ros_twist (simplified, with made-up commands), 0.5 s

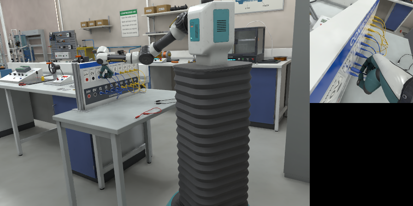R 393 -733 982, 38 -23 -90, -84 -49 -23, 0, tips 17 36 107, 19 55 109, 6 44 74, -10 40 66, -22 39 59. Base. Camera 812 1139 1256, -39 -89 -25, -91 41 -6

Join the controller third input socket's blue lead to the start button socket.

twist: {linear: {x: 0.011, y: -0.014, z: 0.006}, angular: {x: -0.01, y: 0.00, z: 0.00}}
gripper: {position: 0.001}
thumb: {thumb_x: 0.004, thumb_y: 0.039, thumb_z: -0.021}
index: {index_x: 0.007, index_y: -0.034, index_z: -0.022}
middle: {middle_x: 0.000, middle_y: 0.000, middle_z: -0.010}
ring: {ring_x: 0.000, ring_y: 0.000, ring_z: -0.011}
little: {little_x: 0.001, little_y: 0.000, little_z: -0.009}
cmd_vel: {linear: {x: 0.000, y: 0.000}, angular: {z: 0.000}}
